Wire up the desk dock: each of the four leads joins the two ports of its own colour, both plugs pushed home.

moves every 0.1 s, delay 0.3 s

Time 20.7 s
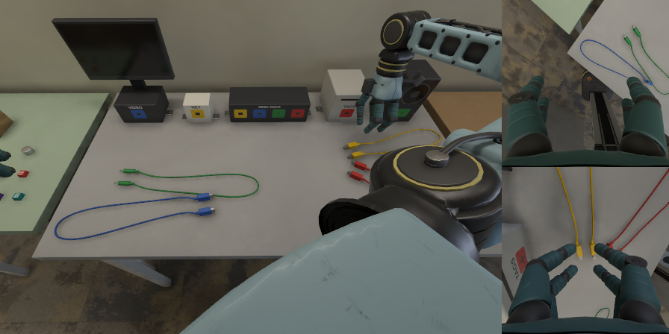C555 R581608360503597476511476404024t519480631i519520631m481520631r481480631e603540301 L396565286500600500577500564112t519566631i519434631m481434631r481566631e389522211 E460555

B503503500
B510512500
B520523500
B529533500
B534539500
B536541499
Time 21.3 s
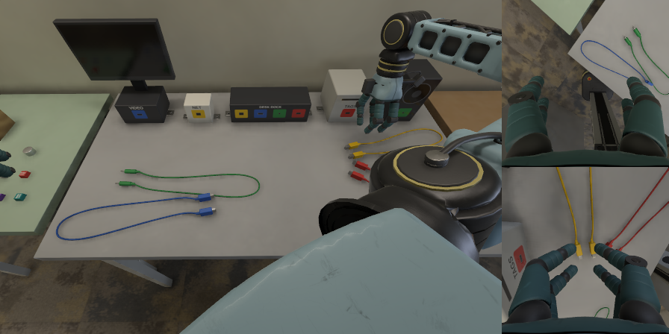C555 R580608359502597476511476404024t519480631i519520631m481520631r481480631e598540301 L395564286499600500577501564112t519566631i519434631m481434631r481566631e385522210 E460555

B534539499
B528532500
B519522500
B509510500
hold
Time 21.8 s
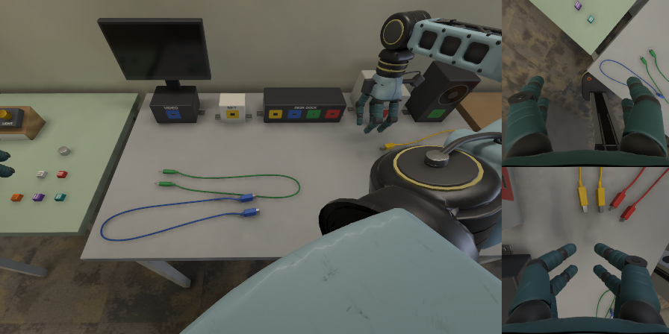C555 R581607359503597476511475404024t519480631i519520631m481520631r481480631e604540301 L396565286501600500577500564112t519566631i519434631m481434631r481566631e391522211 E460555

hold
hold
hold
hold
hold
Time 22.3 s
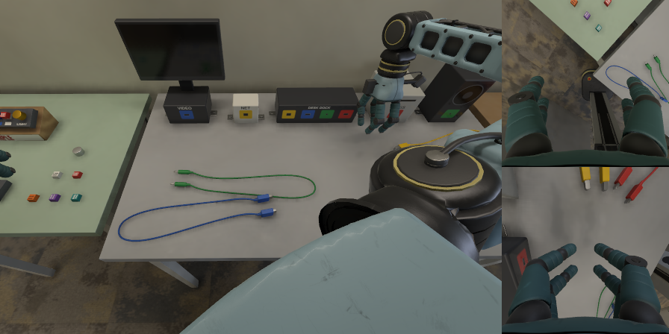C555 R581608359502597476511476404024t519480631i519520631m481520631r481480631e602540301 L396564286500600500577500564112t519566631i519434631m481434631r481566631e389522211 E460555

hold
hold
hold
hold
hold
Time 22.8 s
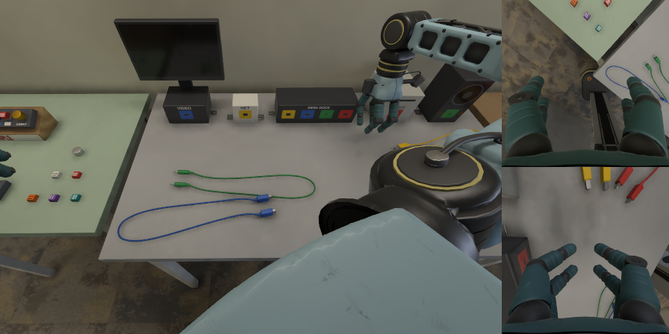C555 R581607359503597476511475404024t519480631i519520631m481520631r481480631e603540301 L396565286500600500577500564112t519566631i519434631m481434631r481566631e390522211 E460555

hold
hold
R504499498500514500500
R507499498500528500500
R509498498500539500500
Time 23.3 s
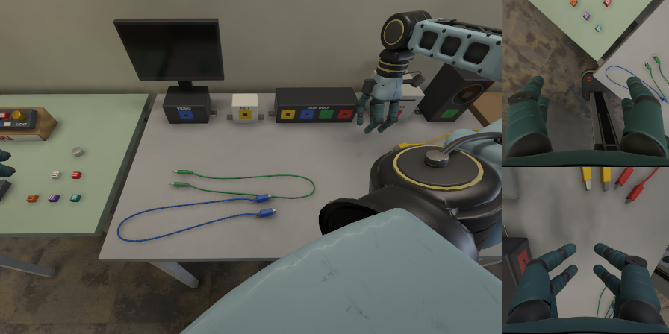C555 R581607359503597476511475404024t519480631i519520631m481520631r481480631e603540301 L396565286500600500577500564112t519566631i519434631m481434631r481566631e390522211 E460555

R510498498500544500500
R510498497500545500500
R511499497500546500500
R511498497500546500500
R510498497500545500500
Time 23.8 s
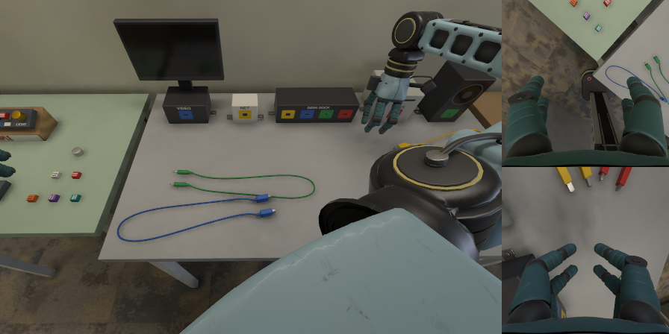C555 R583607359493597477471475407024t519480631i519520631m481520631r481480631e604539298 L396565286500600500577500564112t519566631i519434631m481434631r481566631e389522211 E460555

R510498497500545500500
R510498497500545500500
R510498497501546500500
R510499497501546500500
R510499496500546500500e504495479
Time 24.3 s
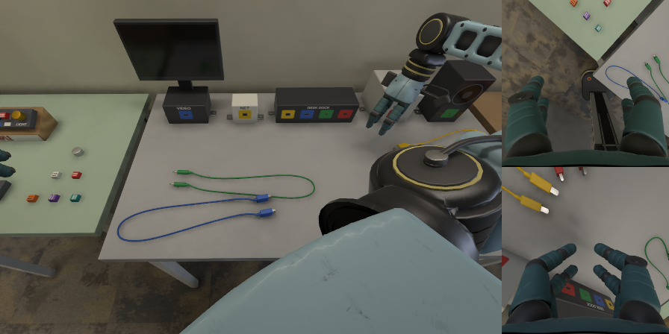C555 R587607359481597484426476438024t519480631i519520631m481520631r481480631e605537293 L396565286500600500577500564112t519566631i519434631m481434631r481566631e389522211 E460555

R510498496500545500500
R510498497500545501500
R509498497500545500500
R509498497500546500500
R509498497500546500500
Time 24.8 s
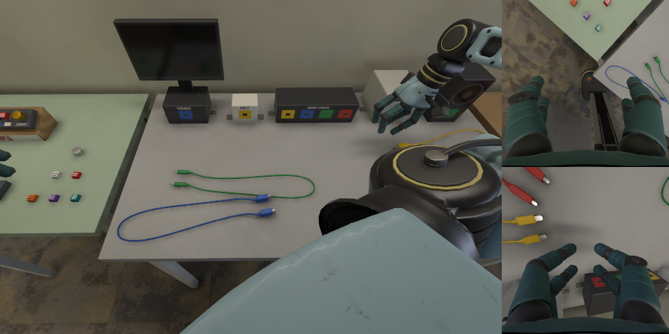C555 R591607358476597500403476500024t519480631i519520631m481520631r481480631e607533283 L396565286500600500577500564112t519566631i519434631m481434631r481566631e389522211 E460555

R509498497501546500500
R509498497501545500500
R509499497500545501500
R509499497500546501500
R509499497500546500500
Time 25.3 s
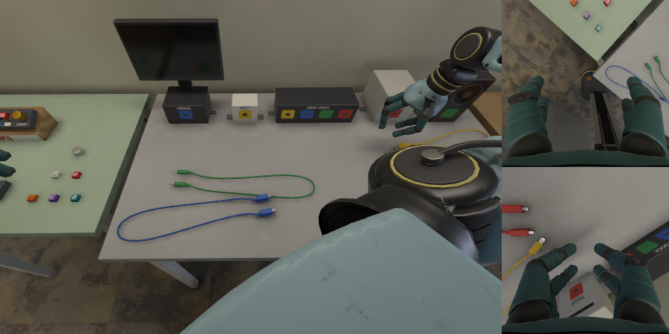C555 R594607358480597513418476553024t519480631i519520631m481520631r481480631e607529278 L396565286500600500577500564112t519566631i519434631m481434631r481566631e389522211 E460555

R508499498500546500500
R508499499501546500500
R508500499501545500500
R509501500501545500500
R509502501501545500500
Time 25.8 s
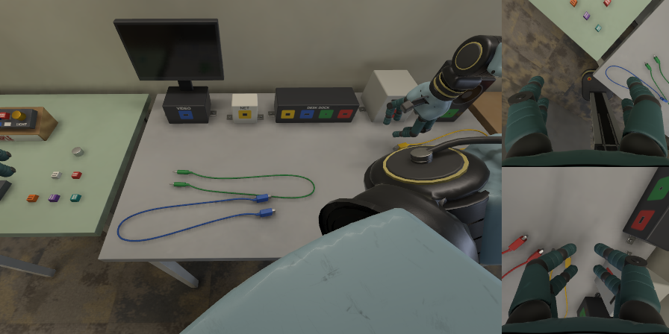C555 R598607358492597522466476591024t519480631i519520631m481520631r481480631e604522275 L396565286500600500577500564112t519566631i519434631m481434631r481566631e389522211 E460555

R509502501501546500500
R508503501500546500500e484481524
R508503501500546500500e483484526
R508503502500546500500e484487527
R509503502501546500500
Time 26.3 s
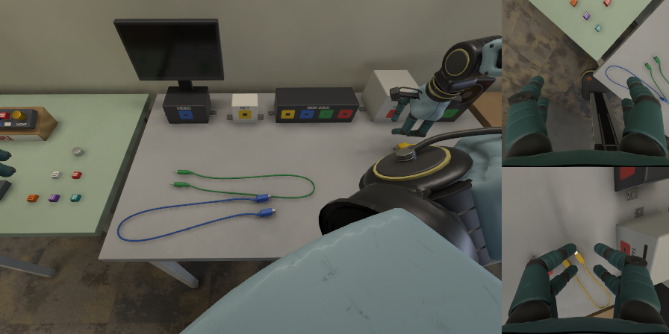C555 R603607358508597523531476592024t519480631i519520631m481520631r481480631e598512282 L396565286500600500577500564112t519566631i519434631m481434631r481566631e389522211 E460555

R509502502501546500500
R509502502501546500500
R509503502501546500500
R509503502500546500500
R509503502500545500500
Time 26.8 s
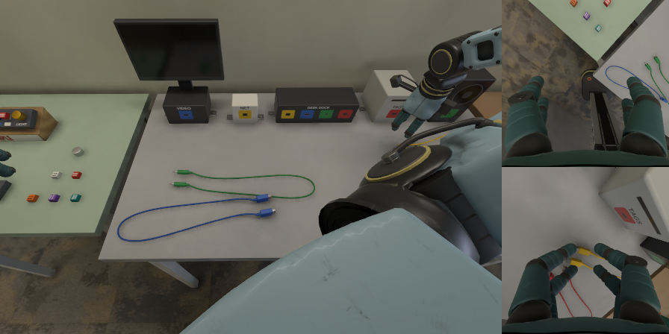C555 R606609359519597515576476560024t519480631i519520631m481520631r481480631e594508290 L396565286500600500577500564112t519566631i519434631m481434631r481566631e390522211 E460555

R509502502500545500500
R509502502501545499500
R510502502501546499500
R510502503500546499500
R510503502500546500500e496514520
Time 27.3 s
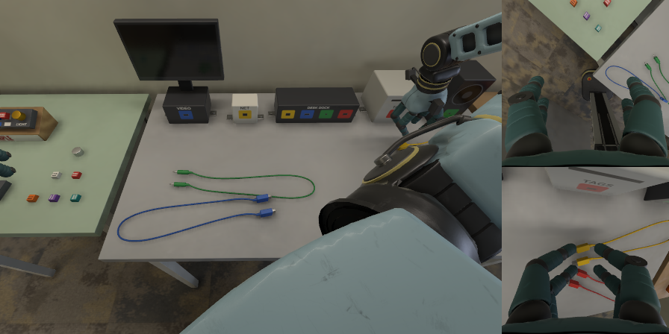C555 R610610360524597500597476503024t519480631i519520631m481520631r481480631e591510299 L396565286500600500577500564112t519566631i519434631m481434631r481566631e389522211 E460555

R510503502500545500500
R510503502501545500500
R510502502501544500500
R509502502500542500500
R508502501500538500500
